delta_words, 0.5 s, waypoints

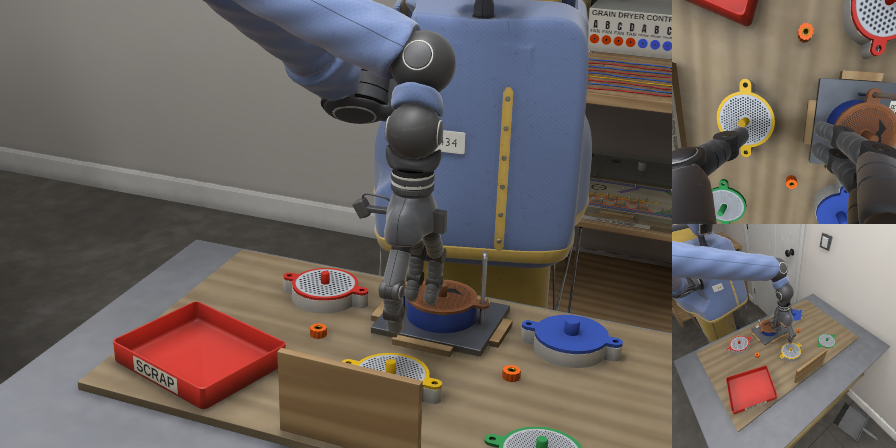R 100 759 1406, -1 100 -2, 41 2 91, 84, tips 0 -58 176, 15 49 178, -15 48 178. Base. Camera 874, 0 41 91, 100 1 0

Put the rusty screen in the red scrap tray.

R right 40 up 10 away 100 tipaway 0 close 40t500520500i500477500m500477500 B501500500
